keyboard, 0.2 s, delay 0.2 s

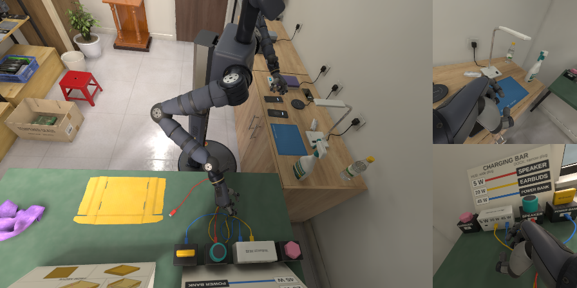R 204 831 268, 75 64 -16, -20 0 -98, 15, tips 17 25 106, 17 68 108, 6 43 74, -10 40 66, -21 39 59. L 480 756 957, -26 64 -72, -94 0 34, 13, tips 18 -27 106, 17 -67 108, 6 -44 74, -10 -40 66, -21 -39 60. Base. Camera 917, 10 81 58, 99 -13 0

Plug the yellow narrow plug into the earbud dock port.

R> a5 f1 w6 q5 x1 L> x1
